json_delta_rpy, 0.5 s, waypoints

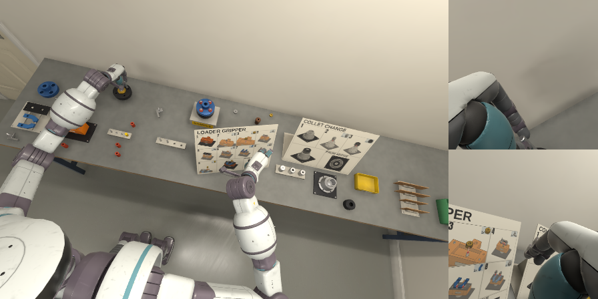R 568 -517 246, 30 -17 -94, 81 -48 35, 119, tips 21 -14 152, 30 130 154, 6 130 155. L 916 291 113, 20 4 -98, -98 -8 -20, 0, tips 21 -43 153, 25 -69 155, 9 -56 78. Base. Camera 231 -329 1169, 37 -3 -93, 20 -97 11

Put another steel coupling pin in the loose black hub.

{"right": {"position": {"x": 0.0, "y": 0.1, "z": 0.0}, "thumb": {"thumb_x": -0.1, "thumb_y": 0.1, "thumb_z": 0.0}, "index": {"index_x": 0.0, "index_y": -0.1, "index_z": 0.0}, "middle": {"middle_x": 0.0, "middle_y": -0.1, "middle_z": 0.0}}, "left": {"position": {"x": -1.3, "y": -0.8, "z": -6.5}, "rotation": {"roll": -1.4, "pitch": 0.1, "yaw": -0.5}, "thumb": {"thumb_x": 3.0, "thumb_y": -9.0, "thumb_z": -2.0}, "index": {"index_x": 0.9, "index_y": 7.9, "index_z": -3.2}, "middle": {"middle_x": 0.0, "middle_y": 0.0, "middle_z": -0.1}}, "base": {"forward": 0.1, "left": -0.1, "turn_left": 0.0}}
